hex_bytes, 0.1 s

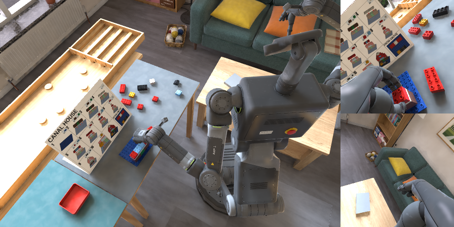R 548 785 991, 0 100 0, -5 0 100, 96, tips 15 -12 123, 21 106 124, 4 106 125, -13 107 122, -28 104 102. L -186 1137 541, -1 100 0, 84 1 -54, 27, tips 14 -26 124, 23 -68 125, 6 -68 125, -10 -43 56, -22 -42 51. Base. Camera 1207, -3 85 53, 100 4 0

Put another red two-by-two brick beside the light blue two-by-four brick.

8008008008008008000008008008008008008008008008008008008008008008008067FD7B9800800800B56800800800800800800800800800800800800800800800800800800
